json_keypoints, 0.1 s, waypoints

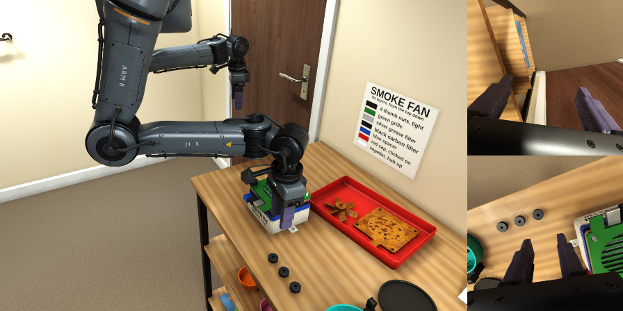R 272 -280 937, 0 0 -100, -20 98 0, 36. L 240 314 991, 0 0 -100, 0 100 0, 94. Base. Camera 89 -836 1482, 10 84 -54, 99 -12 0
{"right": {"points": [272.5, -280.6, 1056.5, 277.6, -307.9, 936.4, 266.6, -252.7, 936.6]}, "left": {"points": [239.6, 314.4, 1110.9, 239.6, 371.4, 990.9, 239.6, 257.4, 991.0]}, "base": [0.0, 0.0, 0.000]}

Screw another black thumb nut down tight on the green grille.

{"right": {"points": [288.6, -373.6, 989.1, 309.6, -391.7, 869.0, 267.1, -354.9, 869.2]}, "left": {"points": [239.9, 314.0, 1110.8, 239.9, 371.0, 990.8, 239.9, 257.0, 990.8]}, "base": [0.0, 0.1, 0.000]}
